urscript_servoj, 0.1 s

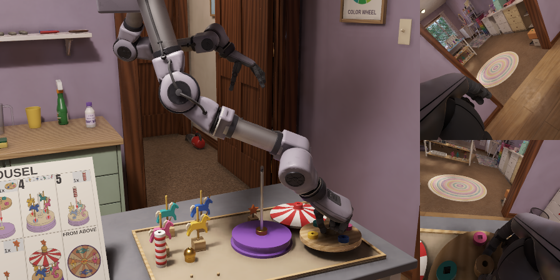R joints 9 12 59 37 -34 -7, 488 -325 60, 2 32 -95, 99 -16 -3, 11, tips 13 27 124, 22 63 125, 5 43 67, -11 40 60, -27 38 54. L joints -29 31 131 12 -59 25, 359 351 311, 7 0 -100, -100 -2 -7, 96, tips 15 12 123, 26 -105 124, 5 -106 125, -16 -106 122, -40 -102 103. Torso joints 736. Base. Camera 139 -1402 612, 4 96 -28, 100 -5 -2
servoj([0.1530, 0.2034, 1.0258, 0.6469, -0.5857, -0.1259]) # right
rq_move(227) # right
set_thumb([0.013, 0.027, 0.124]) # right
set_index([0.022, 0.063, 0.125]) # right
set_middle([0.005, 0.043, 0.067]) # right
set_ring([-0.011, 0.040, 0.060]) # right
set_little([-0.027, 0.038, 0.054]) # right
servoj([-0.4978, 0.5454, 2.2895, 0.2031, -1.0366, 0.4286]) # left
rq_move(0) # left
set_thumb([0.015, 0.012, 0.123]) # left
set_index([0.026, -0.105, 0.124]) # left
set_middle([0.005, -0.106, 0.125]) # left
set_ring([-0.016, -0.106, 0.122]) # left
set_little([-0.040, -0.102, 0.103]) # left
set_torso([0.736])
set_base([0.000, 0.000, 0.0000])

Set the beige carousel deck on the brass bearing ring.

servoj([0.1135, 0.2287, 1.1576, 0.6522, -0.6860, -0.1250]) # right
rq_move(255) # right
set_thumb([0.018, 0.044, 0.119]) # right
set_index([0.021, 0.046, 0.119]) # right
set_middle([0.005, 0.043, 0.064]) # right
set_ring([-0.011, 0.041, 0.057]) # right
set_little([-0.027, 0.039, 0.052]) # right
servoj([-0.4968, 0.5429, 2.2892, 0.2024, -1.0372, 0.4265]) # left
set_base([0.000, 0.000, 0.0002])
